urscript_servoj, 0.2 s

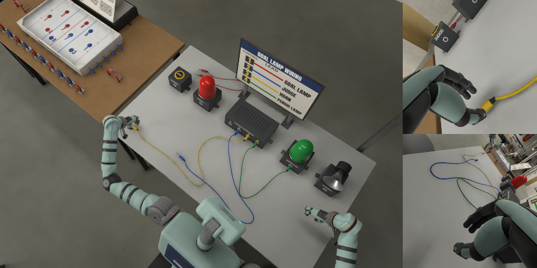R joints 104 94 -70 95 -71 96 86, 519 -297 142, 4 1 -100, 0 100 1, 28, tips 13 19 104, 18 60 105, 4 60 106. L joints -17 71 64 78 117 -95 -4, 356 707 44, 1 5 -100, -100 -2 -1, 28, tips 13 -19 104, 18 -60 105, 3 -60 105. Torso joints 99. Base. Camera 67 -72 1526, 30 28 -91, 64 -77 -3
servoj([1.8232, 1.6420, -1.2164, 1.6543, -1.2415, 1.6731, 1.5095]) # right
rq_move(166) # right
set_thumb([0.013, 0.019, 0.104]) # right
set_index([0.018, 0.060, 0.105]) # right
set_middle([0.004, 0.060, 0.106]) # right
servoj([-0.2946, 1.2475, 1.1138, 1.3577, 2.0418, -1.6624, -0.0668]) # left
rq_move(166) # left
set_thumb([0.013, -0.019, 0.104]) # left
set_index([0.018, -0.060, 0.105]) # left
set_middle([0.003, -0.060, 0.105]) # left
set_torso([0.099])
set_base([0.000, 0.000, 0.0000])

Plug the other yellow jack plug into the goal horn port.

rq_move(165) # right
set_index([0.018, 0.059, 0.105]) # right
set_middle([0.004, 0.060, 0.105]) # right
servoj([-0.2755, 1.2065, 1.0799, 1.3796, 2.0017, -1.6231, -0.0945]) # left
rq_move(167) # left
set_base([0.000, 0.000, 0.0001])
